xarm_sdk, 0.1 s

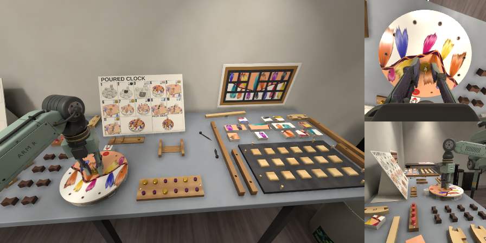R 603 305 925, -1 0 -100, -31 95 0, 26. Base. Camera 245 -2 1362, 83 -2 -55, -2 -100 0
arm.set_servo_cartesian([602.5, 305.5, 924.6, 179.8, -0.3, -161.7])
arm.set_gripper_position(187)
base.move(0.0, 0.0, 0.0)

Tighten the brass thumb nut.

arm.set_servo_cartesian([602.8, 305.4, 924.7, 179.8, -0.2, -161.8])
arm.set_gripper_position(264)
